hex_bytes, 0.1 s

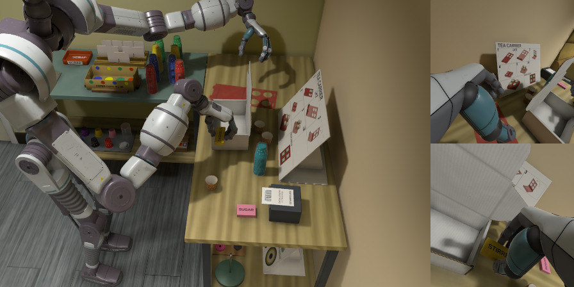R 25 1142 1219, 2 100 0, 99 -2 -13, 33, tips 21 29 153, 30 81 155, 6 82 154. L 172 1065 1663, -30 71 -64, -90 0 43, 78, tips 22 -9 153, 30 -107 155, 6 -107 154. Base. Camera 1279, 0 70 71, 100 0 0

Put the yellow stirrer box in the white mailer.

92E8298197EE8047B5D9E800800800800800800800800800800800800800800800575800800800800800800800800800800800800
